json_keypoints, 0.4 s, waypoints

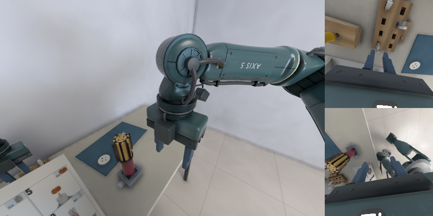R 287 -63 304, 0 1 -100, -71 -70 -1, 64. L 406 449 126, 1 0 -100, 75 -66 1, 24. Base. Head -9 29. Camera 119 -14 529, 86 -13 -49, -15 -99 0
{"right": {"points": [287.1, -63.9, 423.6, 316.7, -33.6, 303.8, 257.4, -92.4, 303.4]}, "left": {"points": [405.0, 449.2, 245.9, 422.4, 434.6, 126.1, 389.5, 463.4, 125.8]}, "base": [0.0, 0.0, 0.000], "head": [-0.151, 0.514]}

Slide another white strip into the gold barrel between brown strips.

{"right": {"points": [287.1, -63.9, 423.6, 316.8, -33.6, 303.8, 257.5, -92.4, 303.3]}, "left": {"points": [404.0, 451.3, 214.7, 421.4, 436.7, 94.9, 388.2, 465.1, 94.5]}, "base": [0.2, 0.0, 0.000]}
